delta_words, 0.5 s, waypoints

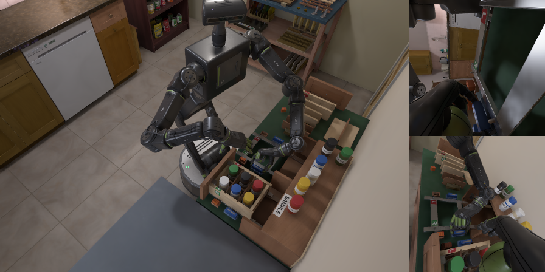R 123 949 656, 0 100 1, 98 0 22, 96, tips 15 -12 123, 21 106 124, 4 106 125, -13 107 122, -28 104 102. L 259 1157 691, -45 70 -55, 79 2 -62, 33, tips 12 -15 124, 14 -81 125, 6 -45 63, -11 -43 56, -22 -42 51. Base. Camera 1213, 0 79 61, 100 1 0

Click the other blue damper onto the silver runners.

R right 0 tipaway 0 L up 1 away 2 tipaway 0 open 17t502512500i500493500m500502508r500502504l500501504 B500500500
